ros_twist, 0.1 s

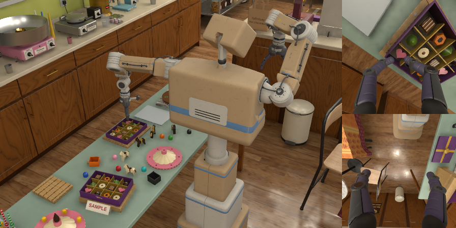R 385 -140 427, 0 0 -100, 0 100 0, 126, tips 0 -74 146, 0 74 147. L 77 642 64, 0 0 -100, -71 -70 0, 22, tips 0 19 146, 0 -19 146. Base. Camera -1415 -617 1298, 71 45 -54, 52 -85 -3

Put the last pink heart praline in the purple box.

right_twist: {linear: {x: 0.003, y: 0.003, z: -0.001}, angular: {x: 0.00, y: 0.00, z: 0.00}}
right_gripper: {position: 0.126}
right_thumb: {thumb_x: 0.000, thumb_y: 0.000, thumb_z: 0.000}
right_index: {index_x: 0.000, index_y: 0.000, index_z: 0.000}
left_twist: {linear: {x: 0.000, y: -0.011, z: 0.009}, angular: {x: 0.00, y: 0.00, z: -0.35}}
left_gripper: {position: 0.049}
left_thumb: {thumb_x: 0.000, thumb_y: 0.110, thumb_z: 0.000}
left_index: {index_x: 0.000, index_y: -0.120, index_z: 0.000}
cmd_vel: {linear: {x: 0.000, y: 0.000}, angular: {z: 0.00}}
